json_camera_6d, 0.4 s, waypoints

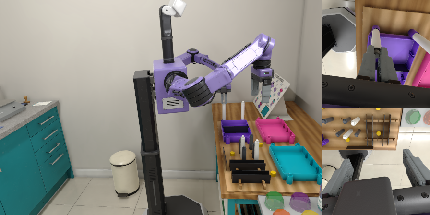R 416 -48 1019, 9 94 34, 4 34 -94, 94. L 426 -39 1638, 10 94 33, 97 -1 -26, 11. Base. Camera 1550, -9 -94 -33
{"right": {"position": [0.416, -0.048, 1.019], "rotation": [0.995, -0.101, 0.006, 0.040, 0.338, -0.940], "gripper": 0.094}, "left": {"position": [0.426, -0.039, 1.638], "rotation": [0.239, -0.349, 0.906, 0.966, -0.010, -0.259], "gripper": 0.011}, "base": [0.000, 0.000, 0.000]}

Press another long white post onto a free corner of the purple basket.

{"right": {"position": [0.420, -0.048, 1.019], "rotation": [0.995, -0.097, 0.007, 0.040, 0.338, -0.940], "gripper": 0.094}, "left": {"position": [0.425, -0.043, 1.637], "rotation": [0.236, -0.346, 0.908, 0.967, -0.005, -0.254], "gripper": 0.000}, "base": [0.000, 0.000, 0.000]}
